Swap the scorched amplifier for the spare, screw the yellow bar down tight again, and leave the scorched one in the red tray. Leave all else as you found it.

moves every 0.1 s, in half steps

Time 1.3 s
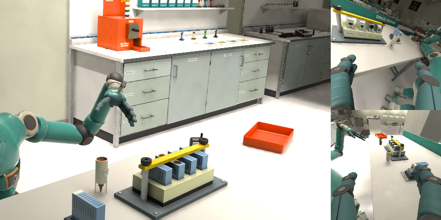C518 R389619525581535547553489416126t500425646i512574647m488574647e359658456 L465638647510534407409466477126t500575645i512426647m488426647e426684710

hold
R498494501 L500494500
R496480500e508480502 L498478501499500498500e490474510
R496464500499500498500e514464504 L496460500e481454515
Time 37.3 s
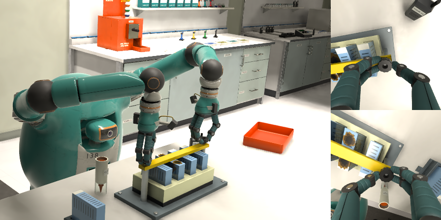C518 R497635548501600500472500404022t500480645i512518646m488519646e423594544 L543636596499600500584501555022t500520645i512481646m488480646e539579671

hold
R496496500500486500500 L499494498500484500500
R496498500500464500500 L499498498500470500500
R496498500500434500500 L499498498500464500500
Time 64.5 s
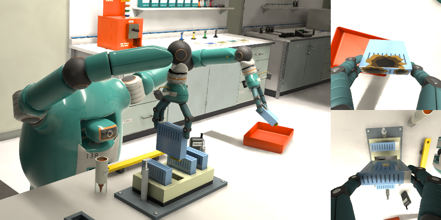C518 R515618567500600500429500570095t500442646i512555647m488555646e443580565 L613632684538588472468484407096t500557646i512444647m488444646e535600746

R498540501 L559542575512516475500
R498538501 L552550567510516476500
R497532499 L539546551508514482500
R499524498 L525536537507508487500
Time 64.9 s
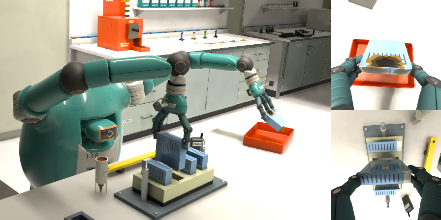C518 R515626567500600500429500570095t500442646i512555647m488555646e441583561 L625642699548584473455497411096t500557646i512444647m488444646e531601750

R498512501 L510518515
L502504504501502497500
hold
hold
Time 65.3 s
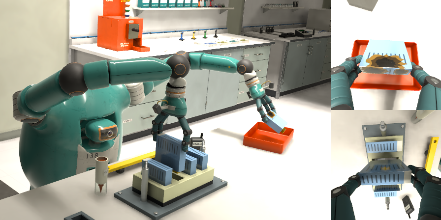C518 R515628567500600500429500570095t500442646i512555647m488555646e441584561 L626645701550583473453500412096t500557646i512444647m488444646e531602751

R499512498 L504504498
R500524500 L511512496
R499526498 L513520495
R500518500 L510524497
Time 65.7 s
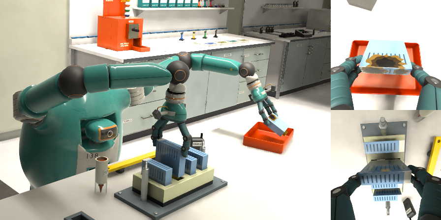C518 R515633567500600500429500570095t500442646i512555647m488555646e441586559 L629648700549583474453500412096t500557646i512444647m488444646e533602749

R498516501 L503528501
R498516501 L498530501
R497518499 L498530501
R497520499 L500538500t500469498i500526499m500527499
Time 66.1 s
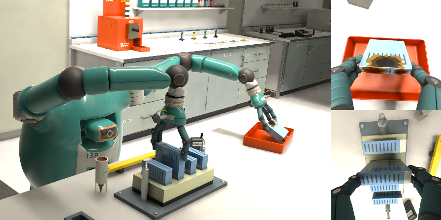C518 R515636567501600500429501570095t500442646i512555647m488555646e441587558 L629654700549583473453499411096t500557646i512444647m488444646e533602749

R499528498 L498534501t500490501i500509501m500509501
R499536498 L496524500500500500500t500499500i500501500m500501500
R498542496 L494516501501500502500t500499500i500501500m500501500
R498546496 L492516502502500504500i500501500
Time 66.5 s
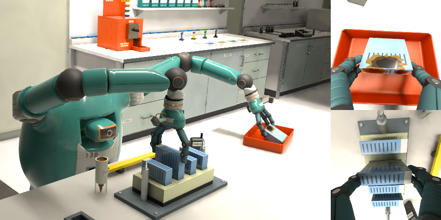C518 R515638567502600500429502570095t500442645i512555646m488555646e440588557 L628661700549583474454500411099t500559645i512443646m488443646e533603749

R498550496 L495516503502500504500t500493501i500503501m500504501
R498550496 L495514503502500504500t500488501i500508501m500508501
R498548496 L495514503502500504500t500482501i500513501m500513501
R497548499 L496514502502500504500t500476500i500518501m500519501
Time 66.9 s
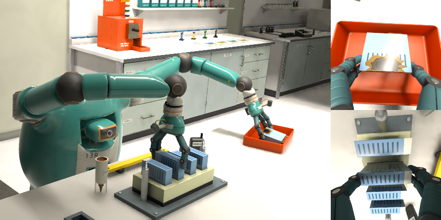C518 R515643567502600500429501570095t500442645i512555646m488555646e440590556 L626665701547585475454500411097t500557645i512443646m488443647e533603749

R497548499 L497516499502500504500t500475500i500519501
R498548496 L497516499502500504500t500476499i500518501
R498540496 Lt500477499i500517501m500517500
Lt500478500
Lt500480500i500516501m500516500
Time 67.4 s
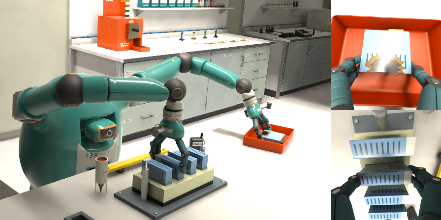C518 R515646567502600500429501570095t500442645i512555646m488555646e440591555 L626668702546586476453500411096t500557645i512443646m488443647e534603749

Lt500481500i500515501m500514500
Rt500532499i500475500m500474500 Lt500487501i500511502m500510501
R496522497t500511501i500492501m500491501 Lt500495501i500504501m500504501
R496510497t500499500i500501500m500501500 L502498499t500501500i500499500m500499500
R498508496t500498500i500502500m500502500 Lt500502500i500498500m500498500
Rt500498500i500503500m500503500 L502498499t500503500i500497500m500497500
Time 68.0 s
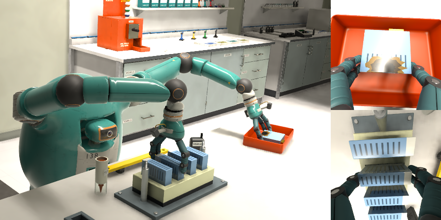C518 R515647567500600500429500570100t500439645i512556646m488556646e441592555 L626668702545586477454500411100t500559645i512441646m488442647e534603749

Rt500497500i500504500m500504500 Lt500503500i500496500m500496500
Rt500493500i500508500m500508500 Lt500503500
Rt500496500i500506500m500506500 Lm500499500
Rt500499501 Li500499500
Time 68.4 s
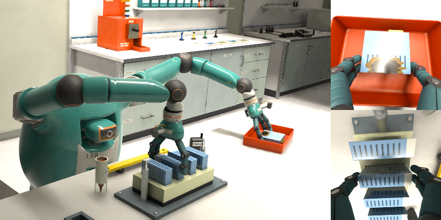C518 R514647566500600500429501570112t500434645i512563646m488563646e440591555 L626667701545586476454500411107t500562645i512438646m488439647e534603749

Li500501500
Li500501500
hold
R500504500m500500501 L500504500
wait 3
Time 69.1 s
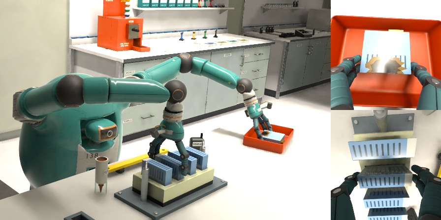C518 R514647566500600500429500570112t500435646i512564646m488564647e440592555 L626668701545586476454500411107t500563645i512439646m488439647e534603749

hold
R500482500 L500482500
R500460500 L500458500
R496436505 L499430498
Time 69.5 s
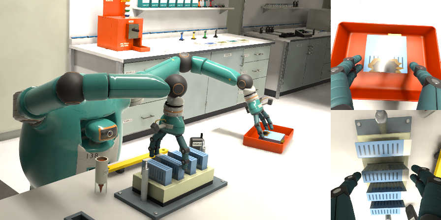C518 R514641566500600500429501570112t500435646i512564646m488564647e440590556 L626661701545586476453500411107t500563645i512439646m488439647e533603749

R489428508t500504500i500494501m500497500 L490416494499496503500t500496500i500505500m500504500
R473448517t500512500i500487501m500489500 L462430480498490508500t500488500i500513500m500512500
R459478525 L431454465495482512500t500488500i500513500m500512500
R452496529t500509500i500489500m500489500 L413472456494478515500t500491500i500513500m500512500
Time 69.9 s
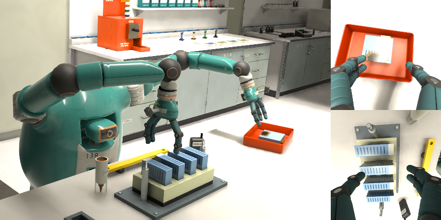C518 R508632571500600499429501570091t500445646i512553647m488554647e436584556 L615648696542588478462495407086t500552645i512450646m488449647e530601752

R452500529t500505500i500489500m500489500 L406480453493478517500t500495500i500513500m500512500
R454502529t500504500i500489500m500489500e464484488 L406484453493478517500t500496500i500512500m500512500e490502510
R454502529t500505500i500489500m500489500e465484490 L408486452495476516500t500495500i500512500m500512500
R453502530t500507500i500488500m500489500e467488490 L408486452495476516500t500492500i500505500m500511500
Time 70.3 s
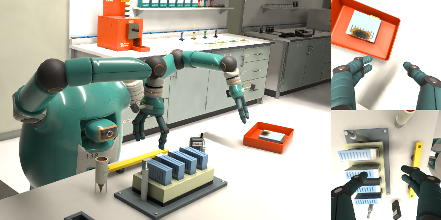C518 R497632577501600499429501570074t500451646i512540647m488542647e428581553 L594644686535592482480488403067t500547645i512464646m488463647e527601754

R453502530t500509500i500490500m500488500e467490490 L406486453495476516500t500491500i500505500m500505500
R453500530t500509500i500495500m500495500e469488494 L405482451497474515500t500490500i500504500m500504500
R453504530t500509500i500497500m500495500 L406486453498474517500t500499500i500501500m500501500
R454500529t500502500m500499500 L408484452497476515500t500491499i500508499m500509499
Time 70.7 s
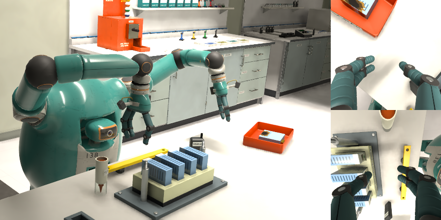C518 R487632584501600499429501570056t500461646i512533647m488534647e420578551 L574640677529595485500485401055t500539645i512467646m488467647e528600753

R454504528t500508498i500491498m500491498 L408486452497476515500t500497500i500501500m500501500
R455506527503500501500t500503500i500499500m500498500 L406484453498474517500t500495500
R459508525t500505500 L406484453500474516500t500492499i500504499m500504499
R463512520t500508499i500497499m500496499 L406484453500474513500t500498500i500499500m500498500
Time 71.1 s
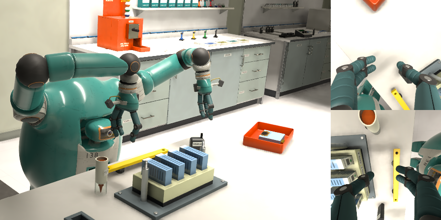C518 R477634589501600500429500570048t500466645i512531647m488531647e414577550 L553637667521597489520485403043t500531645i512471646m488471646e534599747

R467518518t500502500i500502500m500501500 L406484453500474513500
R468524517 L405486451499472514500
R470528512 L407492450501472515500e538482427
R474532507e485502494 L414504451501472515500
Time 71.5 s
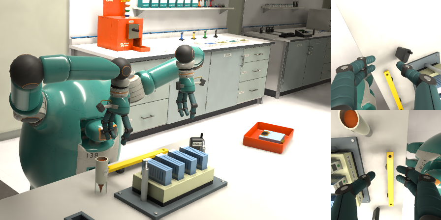C518 R471639593500600500429500570047t500467645i512532647m488531647e411578548 L532635656513599493541488409047t500532645i512469646m488468647e542596733

R478536505 L419518451503470514500
R481538503 L429536452503470514500
R484546500 L438552454503470514500
R489548497 L451568456503470514500
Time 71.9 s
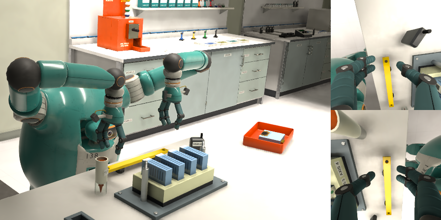C518 R467648593500600500429500570047t500467645i512532647m488531647e409580546 L517644646505600498561496421047t500532645i512469646m488468647e549594715

R491546496 L465574460504474511500
R493538495 L477566469502480508500e514516454
R494528497 L485548481501486506500
R497514499 L493524490499492503500
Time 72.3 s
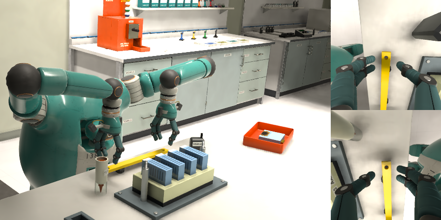C518 R466656592500600500429500570047t500467645i512532647m488531647e409583544 L512656640499600501571501430047t500532645i512469646m488468647e552597704

L498508496
L500502500500500500500
hold
hold
hold
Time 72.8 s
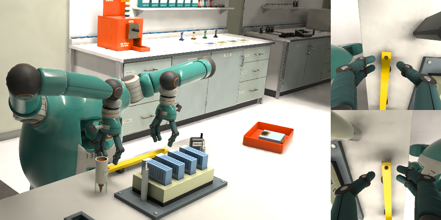C518 R466656592500600500429500570047t500467645i512532647m488531647e409584544 L512657640499600500571501430047t500532645i512469646m488468647e552598704

L502496499
R500498500
hold
hold
hold
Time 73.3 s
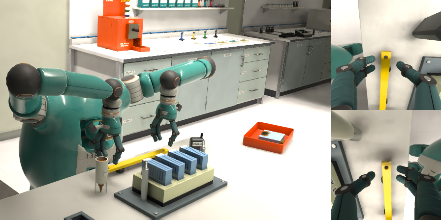C518 R466656592500600500429500570047t500467645i512532647m488531647e409583544 L512656640499600500571501430047t500532645i512469646m488468647e552598704

R498506501t500505500i500495500m500495500 L501506502t500496500i500504500m500505500
R497514499 L501514502
R496524500i500495500m500495500 L501524502500502500500t500496500i500504500m500505500
R496532500500502500500i500498500m500498500 L498530501t500499500i500501500m500501500
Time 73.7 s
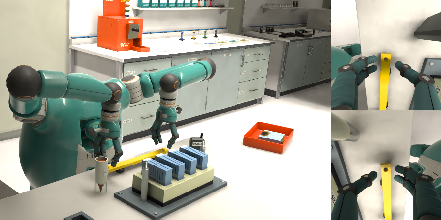C518 R465660592500600500429500570038t500472645i512527647m488526647e410585544 L513660640499600500571501429039t500529645i512472646m488473646e553599704

R498534501t500507499i500495499m500495499 L498532501t500493499i500505500m500505499
R498532501t500502500i500498500m500498500 L500532500t500498500i500501500m500502500
R498524501t500507499i500494499m500494499 L501524502t500492498i500506499m500506499
R500516500t500502501i500497501m500497501 L500516500t500499500i500501500m500501500
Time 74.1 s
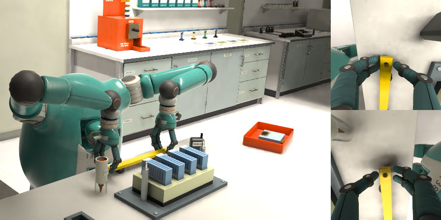C518 R465665592500600500429500571031t500476645i512524646m488523646e412588543 L513666640499600500571501429033t500525645i512475646m488476646e554602703

R500508500t500504500i500496500m500496500 L500508500t500495499i500505499m500504499
R500504500t500503501i500496501m500496501 L500506500t500498502i500503501m500503501
Rt500504500i500495500m500495500 Lt500498501i500503501
Rt500499500i500495500m500501500 Lt500497501i500503501m500503501
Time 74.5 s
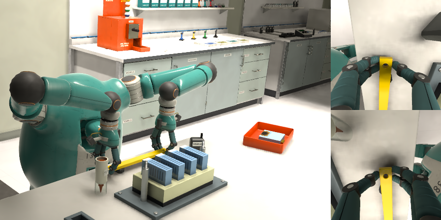C518 R465666592500600500429500571024t500479646i512520647m488520647e412588542 L512667640499600500571501429026t500521645i512479647m488479647e554603703

Rt500504499i500497499m500497499 Lt500501500i500505500m500505500
Rt500510496i500494497m500493497 Lt500499500i500501500m500501500
Rt500517494i500490496m500488496 Lt500493497i500505498m500505498
Rt500517494i500489496m500488496 L500500500t500485495i500508497m500508497
Rt500516494i500488496m500488496 Lt500482493i500511496m500512496
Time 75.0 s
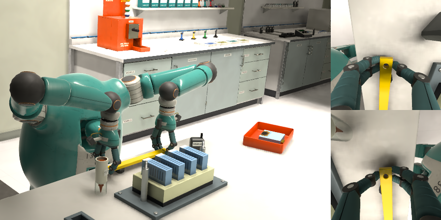C518 R465667592500600500429500571021t500481645i512519646m488519646e412588542 L513667640499600500571501429022t500520645i512481646m488481647e554603703

R500498500 L500498500t500484494
R500494500m500487496 L500494500i500512496m500513496
R499478498 L500476500
R501458497 L501456497
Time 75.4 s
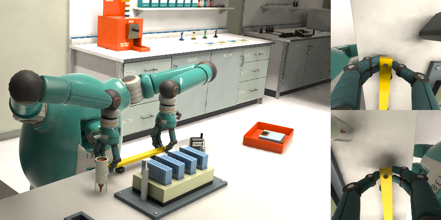C518 R465663592501600500429500571021t500481645i512519646m488519646e411587543 L512664640499600500571501429022t500519645i512481646m488481647e554602703

R507432492e477468512 L505432493
R510414485 L510416485
R513402482 L515402481
R518402474 L516402475e486462483
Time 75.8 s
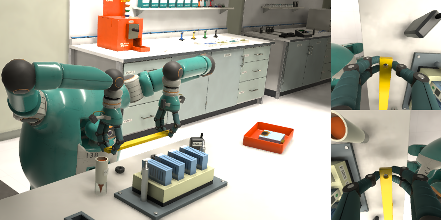C518 R467644589501600500429500571021t500481645i512519646m488519646e406581545 L515645637499600500571501429022t500519645i512481646m488481647e551595703

R530410459 L528410460
R543426440 L541426441
R555452425e516498505 L552452424
R562478416e525508500 L558478414499498498500
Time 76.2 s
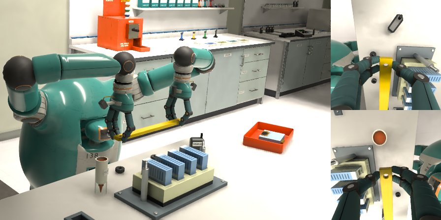C518 R475631577500600501429500571021t500481645i512519646m488519646e407579547 L522631626499600500570501429022t500519645i512481646m488481647e550590694

R564496413e536514499 L561496412
R563506411 L560506410
R564510413497498499500 L561510412
R561508419 L557506417
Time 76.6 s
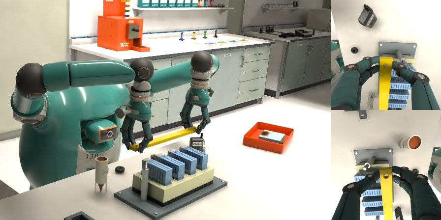C518 R490631556500600501429499570021t500481645i512519646m488519646e415583546 L537631605498600501571502430022t500519645i512481646m488481647e549593678

R549508435 L546508434
R534506454 L532506453
R517504477 L516504475
hold
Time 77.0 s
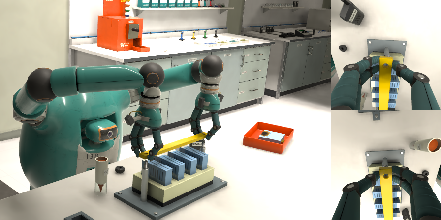C518 R496631547500600501429500570021t500481645i512519646m488519646e422586547 L543632596498600500571501430022t500519645i512481646m488481647e546594668

L499502498499500498500
R501500502
R503502501
R503506501 L500506500
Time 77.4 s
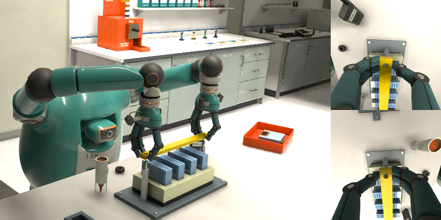C518 R496632547500600500429500570021t500481645i512519646m488519646e422586547 L543632596499600500571501430022t500519645i512481646m488481647e546594668

R503512501 L502512499
R503518501 L500518500
R503522501 L500522500
R501522502 L500524500
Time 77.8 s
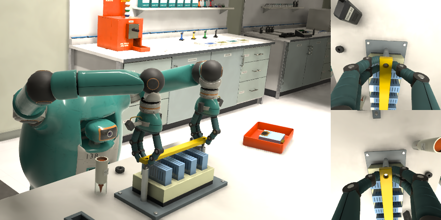C518 R496636547500600500429500570021t500481645i512519646m488519646e422588546 L543637596499600500571501430022t500519645i512481646m488481647e547596669

R501522502 L499522498
R500524500 L497522499
R500522500 L497522499
R501512502 Le499498503
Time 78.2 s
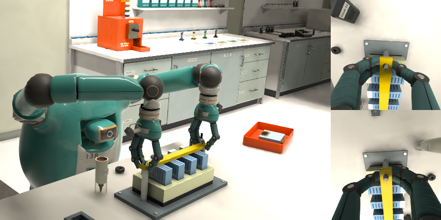C518 R496640547500600500429500570021t500481645i512519646m488519646e422590545 L543641596499600500571501430021t500519645i512481646m488481647e548598669

R501504502 L500504500
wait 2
Rt500512496i500491497m500491497 L499502498t500488496i500509497m500509497
R501502502t500504499i500497499m500497499 Lt500496499i500503499m500503499
Rt500499500i500501500m500501500 Lt500501500i500499500m500499500
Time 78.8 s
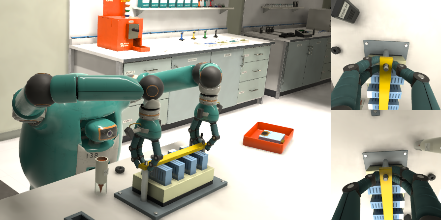C518 R496640547500600500429500570022t500480645i512519646m488519646e422589545 L543641596499600500571501430022t500520645i512481646m488481646e548597669

Rt500498500i500502500m500502500 L500500500t500502500i500498500m500498500
Rt500497500i500503500m500503500 Lt500503500i500497500m500497500
Rt500496500i500504500m500504500 Lt500504500i500496500m500496500
Rt500494500i500505500m500505500 Lt500506500i500495500m500494500
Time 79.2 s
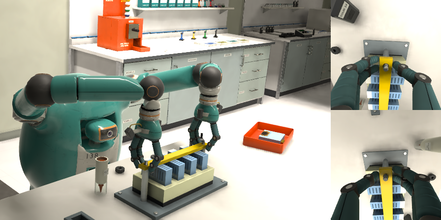C518 R497641548500600500429500570030t500476645i512523646m488523647e422590545 L543641596499600500571501430030t500524645i512477646m488477647e548597669

R499498498t500496500 Lt500504500m500496500
Rm500503500
R500496500t500496500i500504500m500504500 L500498500t500504500i500496500m500496500
R500478500t500493500i500507500m500507500 L500480500t500507500i500493500m500493500
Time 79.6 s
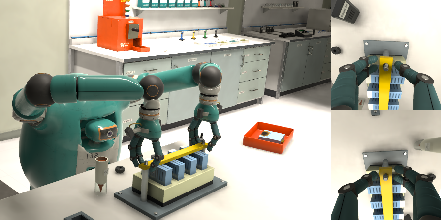C518 R496640548500600500429500570039t500471645i512527647m488528647e422589545 L543641596499600500571501430039t500529645i512473646m488472647e548597669

R498460505500496500500 L495460503500498500500m500494500
R486460533500476500500 L475460521500488500500
R474472564500454500500 L452472542500476500500
R465486583500440500500e476480502 L439486556500470500500
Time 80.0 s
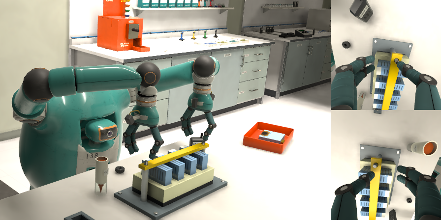C518 R493632557500600500414500552049t500466645i512533647m488533647e420586546 L536633602499600500579500439049t500534645i512467646m488468647e547593673

R463494591500434500500e479486500 L435496560500466500500
R461500592501434502500e486494499 L433500561501466502500
R461502592503434501500e491494500 L430500561501466502500
R462502589503434501500 L432502560501466502500
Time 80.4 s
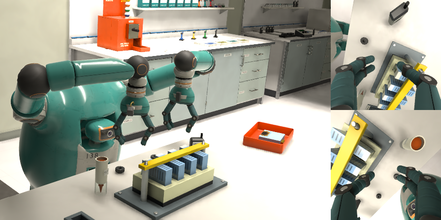C518 R484632577500600500400500504049t500466645i512533647m488533647e416583546 L521633616500600499592500461049t500534645i512467646m488468647e548589683

R464510585501434502500 L438510557501464502500
R469518576500434500500 L444518551501464502500
R472532565502434499500 L450532543501464502500
R477550554503432501500 L458550536501464502500e499496519
